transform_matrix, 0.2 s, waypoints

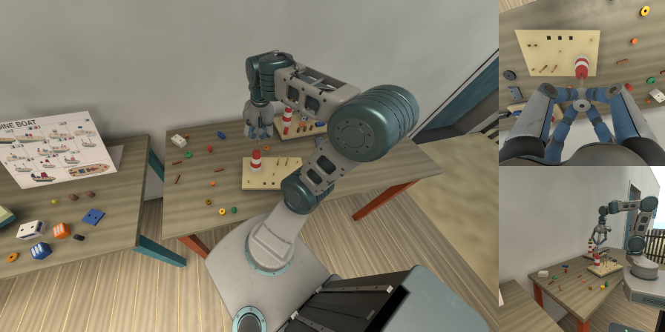R 393 -196 277, 16 -10 -98, 97 18 14, 26, tips 0 -22 157, 22 0 158, 0 23 157, -22 0 158. Base. Head -35 54. Camera -1 121 754, 48 -34 -81, -58 -82 0
matrix: -0.159 0.975 0.156 0.393 0.979 0.177 -0.105 -0.196 -0.130 0.136 -0.982 0.277; gripper: 0.026; thumb: 0.000 -0.022 0.157; index: 0.022 0.000 0.158; middle: 0.000 0.023 0.157; ring: -0.022 0.000 0.158
base: 0.000 0.000 0.000
head: -0.616 0.948

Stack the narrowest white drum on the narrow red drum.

matrix: -0.160 0.975 0.156 0.392 0.979 0.177 -0.105 -0.197 -0.130 0.136 -0.982 0.272; gripper: 0.011; thumb: 0.000 -0.012 0.152; index: 0.006 0.000 0.150; middle: 0.001 0.008 0.149; ring: -0.005 0.000 0.150
